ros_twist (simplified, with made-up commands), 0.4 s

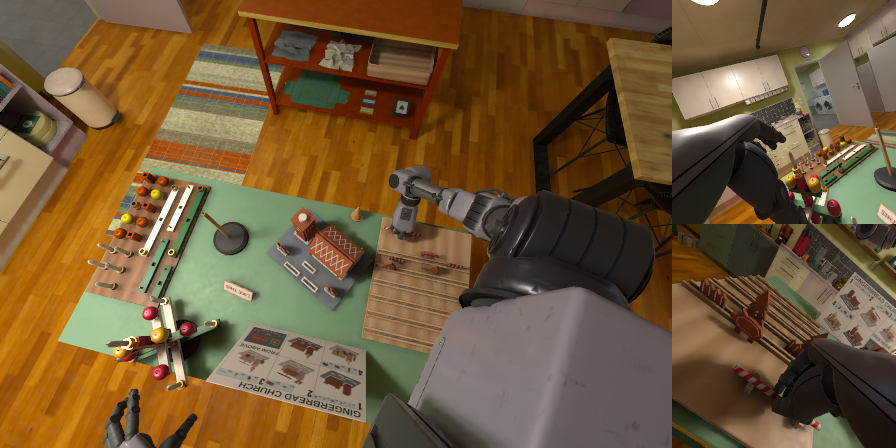R 159 -472 37, 0 0 -100, -33 95 0, 5, tips 15 37 125, 21 56 126, 5 57 126, -11 40 66, -27 38 59. L 394 238 394, 50 -28 -82, -87 -9 -49, 96, tips 15 12 123, 26 -105 124, 5 -106 125, -16 -106 122, -40 -102 103. Base. Head -59 69. Camera 189 -48 1001, 19 -31 -93, -85 -52 0

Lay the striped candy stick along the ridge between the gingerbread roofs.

right_twist: {linear: {x: 0.000, y: -0.001, z: 0.012}, angular: {x: 0.00, y: 0.00, z: 0.00}}
right_gripper: {position: 0.000}
right_thumb: {thumb_x: 0.004, thumb_y: 0.023, thumb_z: -0.010}
right_index: {index_x: 0.002, index_y: -0.006, index_z: -0.006}
right_middle: {middle_x: 0.000, middle_y: -0.005, middle_z: -0.006}
right_ring: {ring_x: 0.001, ring_y: 0.000, ring_z: -0.007}
right_little: {little_x: 0.000, little_y: 0.000, little_z: -0.007}
left_twist: {linear: {x: 0.000, y: 0.000, z: 0.000}, angular: {x: 0.00, y: 0.00, z: 0.00}}
left_gripper: {position: 0.096}
left_thumb: {thumb_x: 0.000, thumb_y: 0.000, thumb_z: 0.000}
left_index: {index_x: 0.000, index_y: 0.000, index_z: 0.000}
left_middle: {middle_x: 0.000, middle_y: 0.000, middle_z: 0.000}
left_ring: {ring_x: 0.000, ring_y: 0.000, ring_z: 0.000}
left_little: {little_x: 0.000, little_y: 0.000, little_z: 0.000}
cmd_vel: {linear: {x: 0.000, y: 0.000}, angular: {z: 0.000}}
head: {pan: 0.00, tilt: 0.00}
